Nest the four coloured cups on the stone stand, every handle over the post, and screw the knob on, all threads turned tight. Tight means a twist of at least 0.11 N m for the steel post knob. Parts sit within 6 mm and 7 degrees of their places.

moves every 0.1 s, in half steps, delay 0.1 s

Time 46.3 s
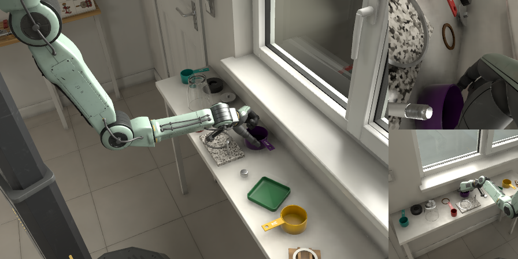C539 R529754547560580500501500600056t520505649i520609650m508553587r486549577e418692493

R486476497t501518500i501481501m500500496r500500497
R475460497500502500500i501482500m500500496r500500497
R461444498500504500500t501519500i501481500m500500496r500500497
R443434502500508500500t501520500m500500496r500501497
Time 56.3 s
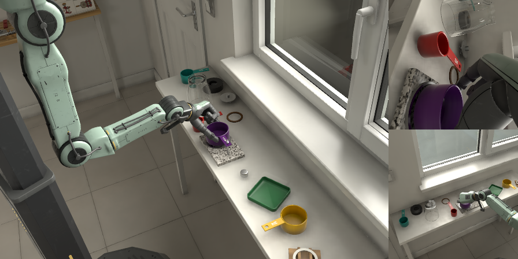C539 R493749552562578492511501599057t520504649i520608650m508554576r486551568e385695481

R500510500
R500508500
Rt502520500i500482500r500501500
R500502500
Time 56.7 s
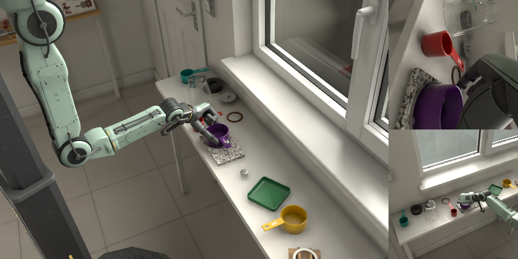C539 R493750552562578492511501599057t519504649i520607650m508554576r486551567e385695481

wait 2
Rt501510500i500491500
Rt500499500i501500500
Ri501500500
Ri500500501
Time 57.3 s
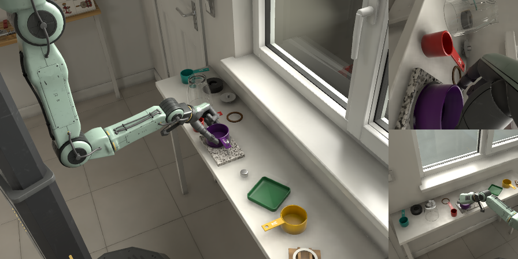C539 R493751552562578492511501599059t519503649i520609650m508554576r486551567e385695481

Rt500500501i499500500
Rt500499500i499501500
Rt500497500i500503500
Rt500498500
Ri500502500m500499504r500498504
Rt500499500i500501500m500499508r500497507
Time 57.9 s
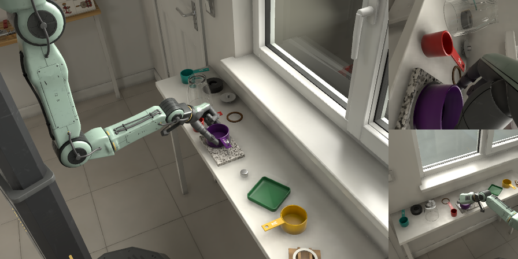C539 R493751552562578492511501599065t519499649i519612650m508554577r486551568e385695481

Ri500501500m500498509r500497508
Rm500500507r500499507
R500498500m500500505r500500505
R500494500m500501503
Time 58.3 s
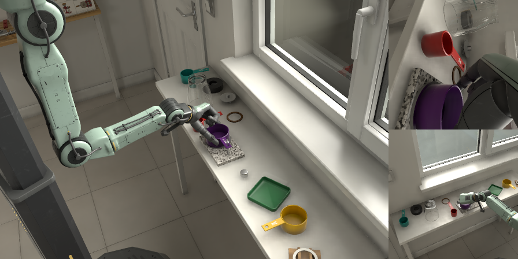C539 R493751552562578492511501599065t519499649i519614650m508552587r487548578e385695481

R500488500
R502480499498500501500
R509468492499504503500
R517454482498506504500
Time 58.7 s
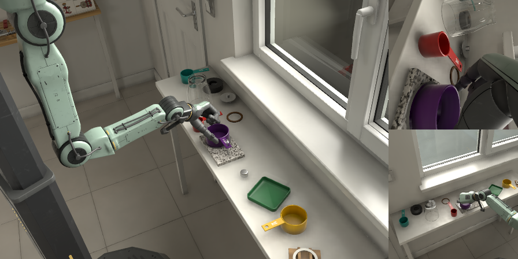C539 R493747551561579492511502599065t519499649i519614650m508553589r487548579e385695481

R531446467494510506500
R545448447494516509500
R557456428494518509500
R563466412495520508500
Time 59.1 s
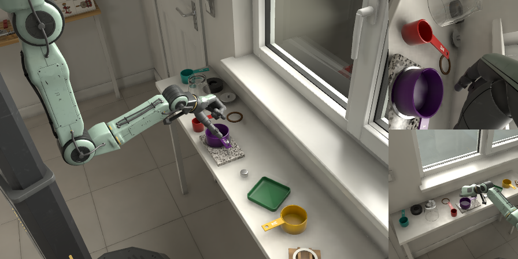C539 R501736542556581484520506598065t519499649i519614650m508553589r487548579e391695485

R563480400496520505500
R561488397497518502500
R559496393497516499500
R556504393497514499500
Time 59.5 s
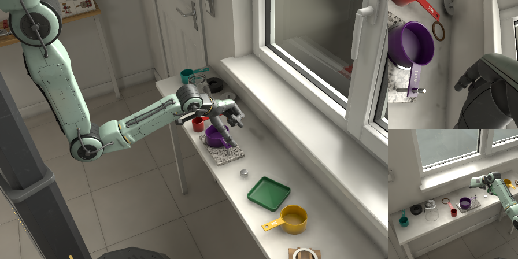C539 R514732519551583475533508594065t519499649i519614650m508553589r487548579e397695486

R555510391499512498500
R552512390500512496500
R552514390501512494500
R551516391501510494500
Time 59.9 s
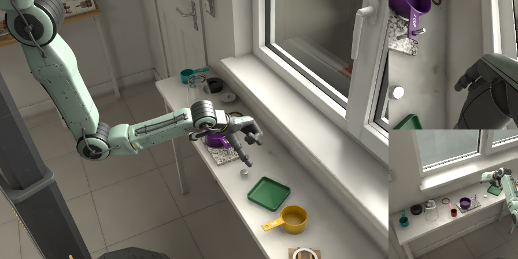C539 R526734495550582471541507591065t519499649i519614650m508553589r487548579e405695485

R549518392501510494500
R549520392501510494500
R547520396501508494500
R542518404501508494500
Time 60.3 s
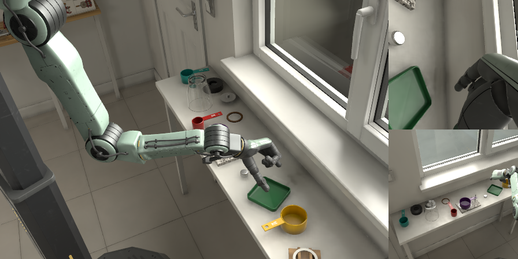C539 R537738471551581470548503588065t519499649i519614650m508553589r487548579e416693479

R535516420500506496500
R528512436500506496500
R520508452
R513506468
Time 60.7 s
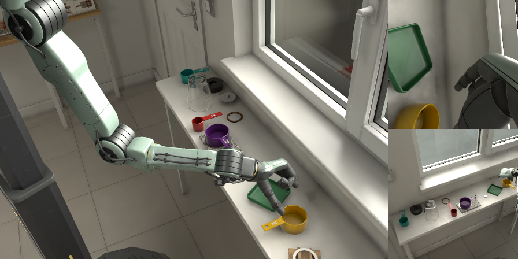C539 R545741454552579468552501586065t519499649i519614650m508553589r487548579e423690474

R508504479500502500500
R505502490
R502502496
hold
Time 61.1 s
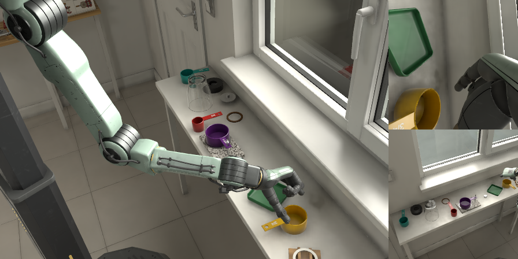C539 R547742450552579468552500585065t519499649i519614650m508553589r487548579e425689472

hold
hold
R500510500
R500520500t500502500i500497500
R498534501501500497500t500499500i500501500
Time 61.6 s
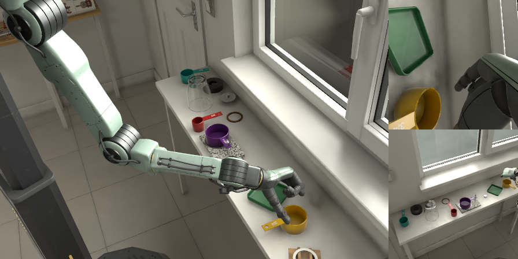C539 R547744450552579468552501585065t519499649i519613650m508553589r487548579e425689472

R498542501t501500500i501500500
R498538501t501506501i501493501m500500498r500500498
R500524500t501513501i501486501m500500496r500500496
R500514500t500497499i500503499m500500501r500500501
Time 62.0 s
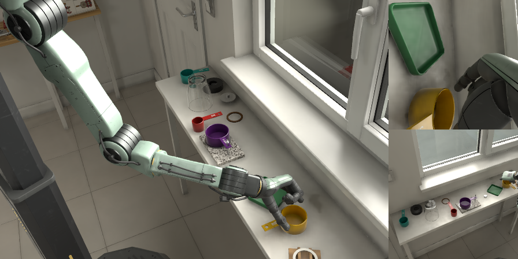C539 R547752450553579468552500585059t520503650i520608651m508553588r487548578e426689472

R500508500t499494499i499508499
Rt499493499i499509499
hold
Ri500501500
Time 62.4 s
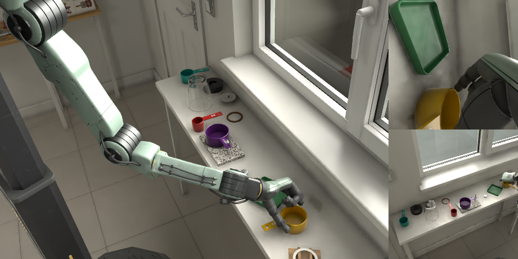C539 R547753450553579468552500585065t519499649i519614650m508553590r487548580e426689472

hold
Ri500499500
R500498500500498500500t500504500i500495500
Rt500507500i500492500
R500500500t500510500i500491500
Rt500499500i500501500
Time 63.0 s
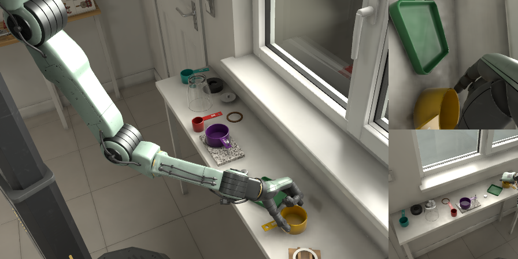C539 R547753450553579468552500586054t519506649i519606650m508553590r487548580e426689472

Rt500504500i500495500m500500499r500500499
Rt501512500i501487500m500500496r500500497
Rt501520499i502480499r500500496
R500496500t500502500i500498500m500500501r500500501
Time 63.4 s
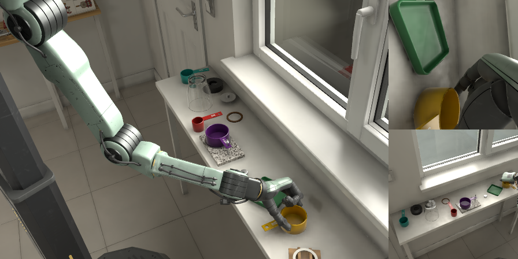C539 R547753450553579468552500586049t520509649i520602650m508553586r487548577e426689472

R498486501498498501500t500509500i500491500m500499500r500501500
R498474504t500516499i501484499m500500496r500501497
R493456511500494500500t501518499i502482499m500500496
R486440523500488500500t501520498i502480498m500500496r500500497
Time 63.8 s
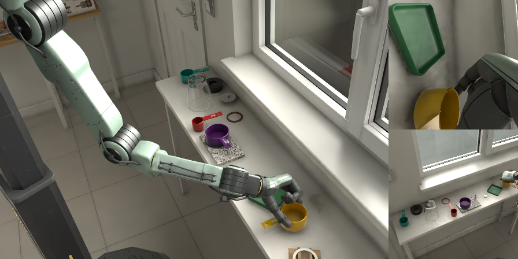C539 R546747451554579469549500587049t519509649i520602650m508552584r486549575e425689472

R476432541500480500500m500500496r500501497
R466430563502470499500t501519499i501481499r500501497
R455438584502460499500t501517499i501484499m500500496r500501497
R445448597501452502500t500515500i501487500m500500497r500501497
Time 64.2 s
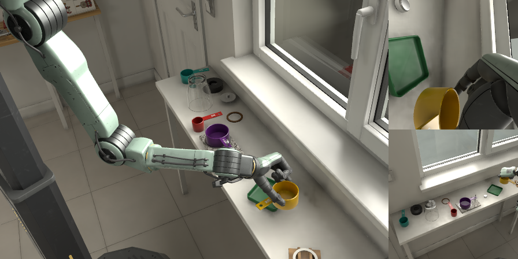C539 R539733465560578482529500596049t520509649i519601650m508553579r486550571e420691475

R442458604501450502500t500513500i501488500m500501497r500501497
R444468607501450502500t500512500i501489500
R442478608501448502500t500514499i501486499m500501499
R440484609501448502500t500516499i501484499
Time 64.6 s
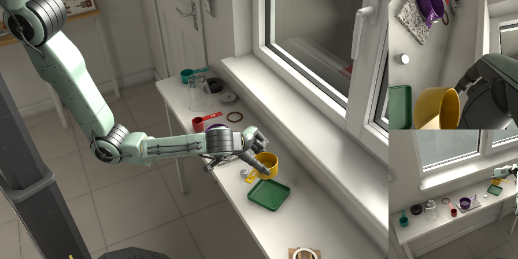C539 R526725489562579504492501600050t519509649i520602650m508554576r486551568e416693479

R441488611501448502500t501517499
R441492611501448502500t501516499i501485499
R441496611503448501500t501515499i501486499
R441502611503448501500
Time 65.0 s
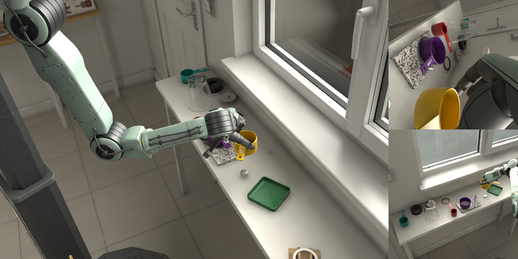C539 R513723514556579527455501589050t519509649i519601650m508554576r486551568e415693483

R443510613501450502500t500513500i501488500
R443516610501450502500t500512500i501489500
R447522601501452502500t500511500i501490500
R454528589502458503500i501489500
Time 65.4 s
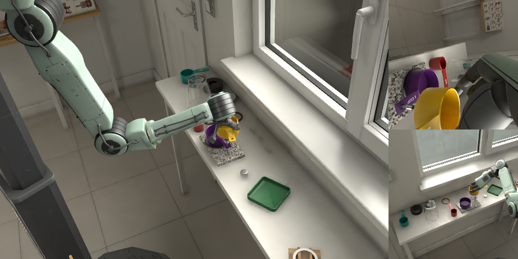C539 R500726538542579545426502567050t519509649i519602650m508554576r486551568e417693488

R465534569504468502500t501513500i501487500
R474538549503476501500
R483534529500486500500t501514500
R492526514500494500500t500515499i501485499
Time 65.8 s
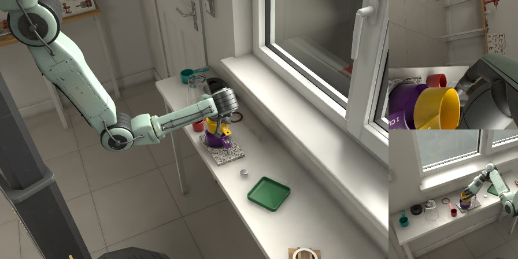C539 R493734550533579552415501552050t520509649i519602650m508554576r486551568e419692491

R497516507t500516499i501484499
R499508503
R500504500t501516499
Rt501515499i501485499
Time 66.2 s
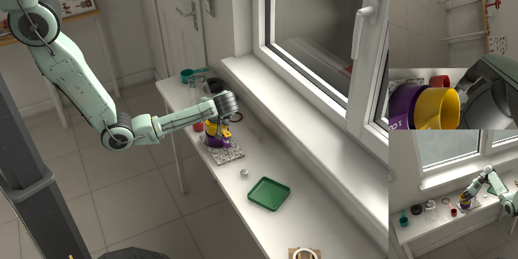C539 R493736551532579552414500552050t519509649i519601650m508554576r486551568e419692491

hold
Rt501514500i502487500
Rt500512500i501489500
R500502500499500503500i501490500
R500506500499502503500t501513500i501488500
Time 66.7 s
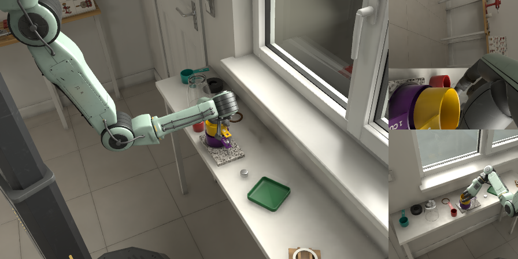C539 R493737551532579552414500552050t519509649i520602650m508554576r486551568e420692491

R500508500t501515499i501486499
R498508501i501485499
R500508500t501516499
R500508500t501515500
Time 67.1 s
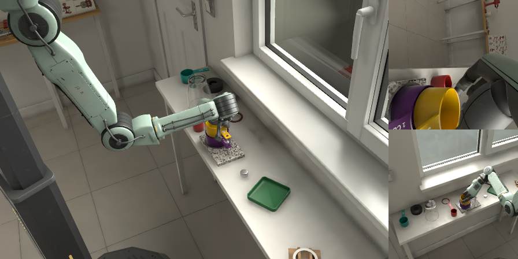C539 R493738551531579552415500552050t519509648i520601650m508554576r486551568e419692491

R500508500t501513500i501487500
R500508500i501488500
R500508500t501512500i501489500
R500508500t501514499i501487499
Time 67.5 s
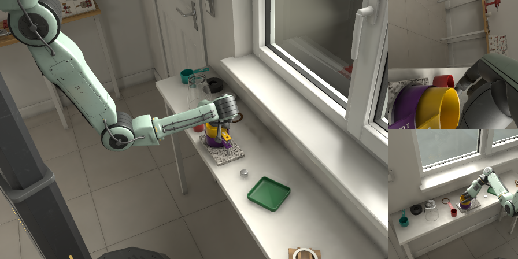C539 R493740551531579552415499552050t520509649i520602650m508554576r486551568e419692491

R499508498t500515499i501485499
R499508498
R501506497501498502500t500514500i501487500
R502504499t501513500i501488500
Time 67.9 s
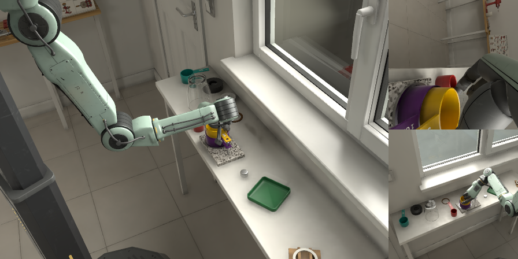C539 R493742551531579552415499552050t519509648i520601650m508554576r486551568e420692491

R500502500500502500500t501512500i501489500
R498502501500506500500t500513500i501487500
R497502502t500514499i501486499
R498502504i501485499
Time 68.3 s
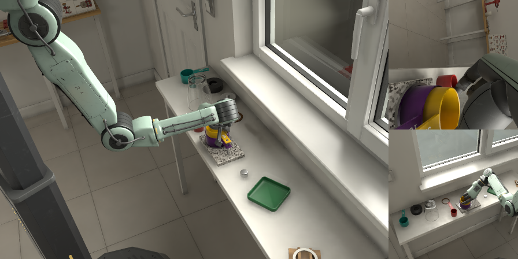C539 R493743551532579552416499554050t520509649i520602650m508554576r486551568e419692491

R499502503499496498500t501516499i501484499
R502502499500492500500t501515500i501486500
R502502499500496500500t501513500i501488500
R502504499500502500500t501512500i501489500
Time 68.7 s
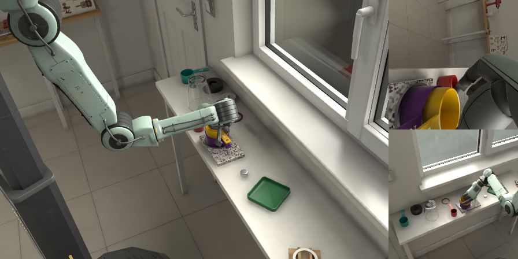C539 R493743551530579553414499551050t520509649i520602650m508554576r486551568e420692491

R499506498t500513500i501487499
R499508498500502500500t500515500i501485499
R500510500
R500510500i501486499
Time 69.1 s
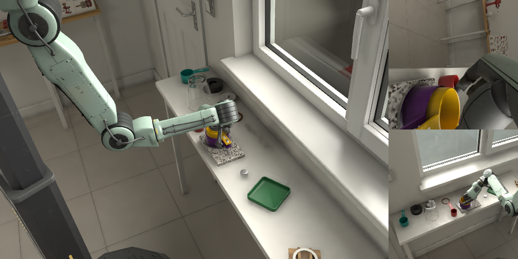C539 R493745551531579552415499553050t520509649i520601650m508554576r486551568e420692491

Rt500515499i501487499
hold
hold
Rt500507500i500493500
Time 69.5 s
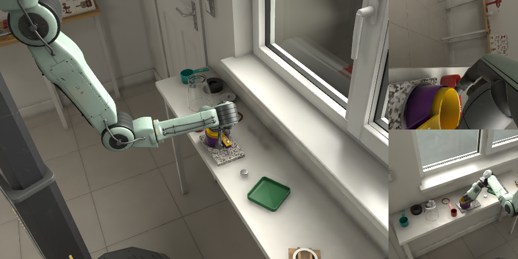C539 R493746551531579552415499553050t519509649i520602650m508554576r486551568e420692491

Rt500499500i500499500
Ri500500501
Rt500499500i500501500
hold
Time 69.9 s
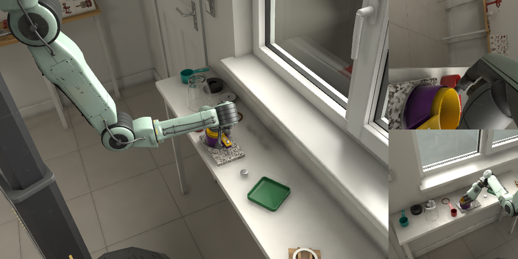C539 R493746551531579552415499553052t519507649i519603650m508554576r486551568e420692491

Rt500499500i500501499
Rt500495500i500505500m500500501r500500501
Rt500496500i500506500m500499506r500498505
Rt500498500i500504500m500500507r500497508
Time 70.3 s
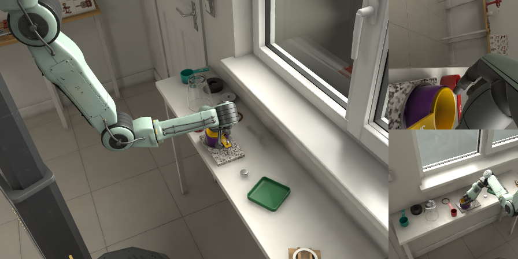C539 R493746551531579552415499553057t519504649i519607650m508554577r486551569e420692491

Ri500501500m500500507r500498508
Rm500500507r500499506
Rm500499506
Rr500500502
